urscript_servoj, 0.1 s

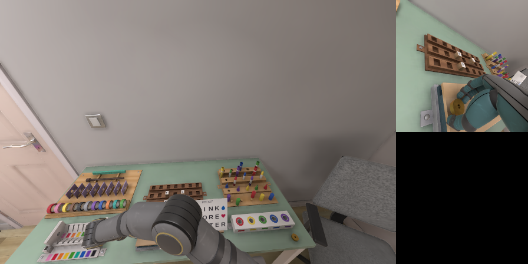R joints -56 46 18 84 135 -79 -41, 312 371 61, 0 0 -100, 66 -75 0, 33, tips 12 16 104, 18 62 106, 3 62 105. Torso joints 510. Base. Camera 28 152 724, 84 -8 -53, -9 -100 0
servoj([-0.9773, 0.7994, 0.3094, 1.4595, 2.3491, -1.3740, -0.7069])
rq_move(150)
set_thumb([0.012, 0.016, 0.104])
set_index([0.018, 0.062, 0.106])
set_middle([0.003, 0.062, 0.105])
set_torso([0.510])
set_base([0.000, 0.000, 0.0000])

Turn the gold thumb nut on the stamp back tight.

servoj([-0.9007, 0.5872, 0.3560, 1.8378, 2.0375, -0.9646, -0.9960])
rq_move(147)
set_index([0.018, 0.063, 0.106])
